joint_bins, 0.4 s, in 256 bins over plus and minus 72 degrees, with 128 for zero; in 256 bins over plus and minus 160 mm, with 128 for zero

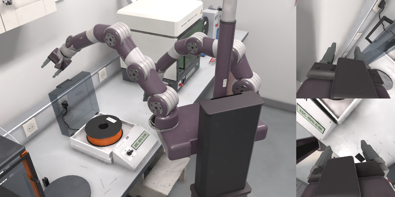R joints -42 30 45 62 20 34 -75, 399 169 168, 0 25 -97, 98 18 5, 94. L joints 42 39 -12 88 -37 23 -41, 484 647 425, 35 64 -68, -31 -61 -73, 60. Torso joints 843. Camera -905 480 1112, 81 -19 -56, -26 -97 -4

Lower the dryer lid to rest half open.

129 124 129 132 122 127 132 255 117 143 126 105 138 143 105 163 128
